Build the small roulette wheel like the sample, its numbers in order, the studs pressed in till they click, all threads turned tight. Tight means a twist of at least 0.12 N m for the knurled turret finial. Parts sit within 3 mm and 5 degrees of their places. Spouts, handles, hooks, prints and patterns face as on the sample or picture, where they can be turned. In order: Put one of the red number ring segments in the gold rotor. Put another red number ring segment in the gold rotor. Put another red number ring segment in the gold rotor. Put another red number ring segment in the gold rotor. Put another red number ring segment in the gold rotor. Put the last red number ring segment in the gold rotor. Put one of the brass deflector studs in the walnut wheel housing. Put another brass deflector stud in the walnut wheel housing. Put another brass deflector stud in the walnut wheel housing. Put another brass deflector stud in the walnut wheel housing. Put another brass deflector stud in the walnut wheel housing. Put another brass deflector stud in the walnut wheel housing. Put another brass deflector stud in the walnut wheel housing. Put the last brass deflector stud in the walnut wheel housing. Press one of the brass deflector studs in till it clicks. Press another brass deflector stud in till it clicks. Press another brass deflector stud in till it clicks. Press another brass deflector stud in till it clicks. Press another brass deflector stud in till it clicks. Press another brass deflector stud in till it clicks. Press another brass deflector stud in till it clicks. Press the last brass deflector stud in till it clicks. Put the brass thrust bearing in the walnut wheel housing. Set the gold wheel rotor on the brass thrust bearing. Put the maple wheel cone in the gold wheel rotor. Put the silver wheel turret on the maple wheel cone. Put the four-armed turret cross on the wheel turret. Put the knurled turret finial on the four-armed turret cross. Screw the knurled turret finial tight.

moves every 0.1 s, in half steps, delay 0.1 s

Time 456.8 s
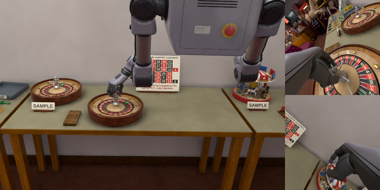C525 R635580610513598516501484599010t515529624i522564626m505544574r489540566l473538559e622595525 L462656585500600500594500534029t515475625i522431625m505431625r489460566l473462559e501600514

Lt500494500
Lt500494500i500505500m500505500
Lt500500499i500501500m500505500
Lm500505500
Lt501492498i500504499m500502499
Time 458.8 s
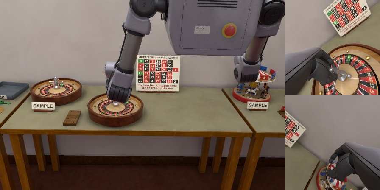C525 R635580610513598515501484599010t515529624i522564626m505544574r489540566l473538559e622595525 L462657585499600500488500401016t514468624i522436626m505438625r488458556l472461551e472601482

L500502500499608498500
L500500500498606496500
L500500500498604496500
L500502500498606496500
L500500500499606498500
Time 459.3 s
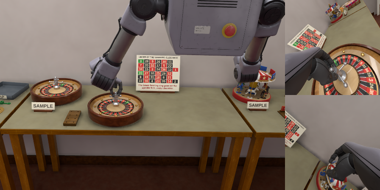C525 R635580610513598516501484599010t515529624i522564626m505544574r489540566l473538559e622595525 L462657585499600501411500455016t515468624i522436626m505438625r488458556l472461551e459594500

L502500499497606499500
L502500499497606499500
L502500499497604499500
L502500499498604501500
L501500497496586502500
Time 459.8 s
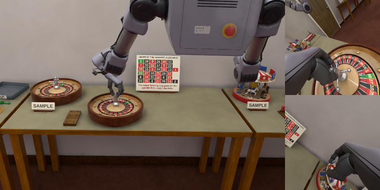C525 R635580610513598516501484599010t515529624i522564626m505544574r489540566l473538559e622595525 L461657585500600502412500547016t515468624i522436626m505438625r488458556l472461551e471587529

L501500497496562502500
L501500497496536502500
hold
hold
hold
